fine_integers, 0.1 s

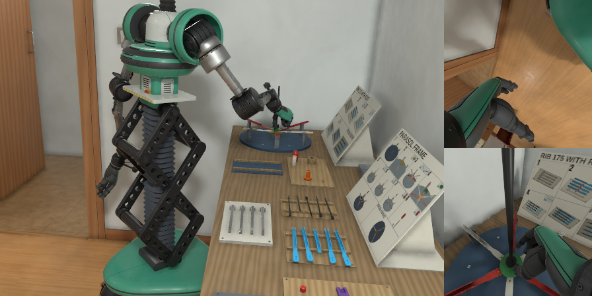R 568 -92 842, 21 46 -86, 90 -43 -1, 20, tips 4 22 123, 15 70 125, 6 43 74, -10 40 66, -21 39 60. L -163 355 489, -84 -16 -52, -37 -53 76, 96, tips 15 12 123, 21 -106 124, 4 -106 125, -13 -107 122, -28 -104 102. Base. Camera -858 -1581 1426, 56 76 -33, 81 -58 4
56760,-9244,84196,-23534,-14808,-6276,1992,389,2172,12286,1529,6988,12520,644,4339,7410,-996,4048,6612,-2097,3909,5981,-16348,35529,48880,20816,-10193,-10529,9600,1507,1202,12308,2110,-10566,12423,397,-10620,12530,-1254,-10690,12154,-2814,-10437,10222,0,0,0

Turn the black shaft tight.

56109,-6506,83981,-23504,-14781,-6365,1810,1689,2372,12486,1525,6954,12523,632,4370,7503,-998,3981,6571,-2061,3912,5998,-16317,35564,48858,20800,-10191,-10529,9600,1501,1195,12310,2112,-10562,12425,397,-10616,12531,-1257,-10692,12153,-2815,-10435,10223,-55,-31,9
